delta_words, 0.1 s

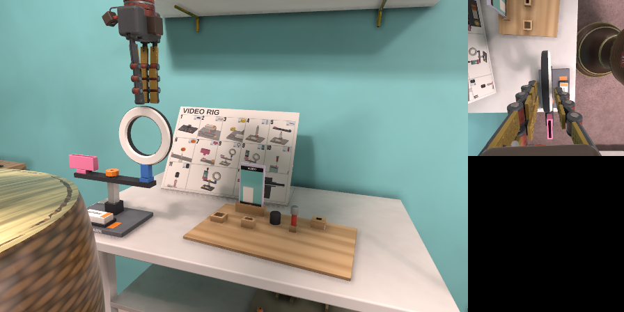R -203 25 726, 2 100 2, -31 3 -95, 27. Camera 1142, 1 22 98, 100 -3 0

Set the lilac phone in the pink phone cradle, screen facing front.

R right 29 up 10 away 10 tipaway 0 close 2
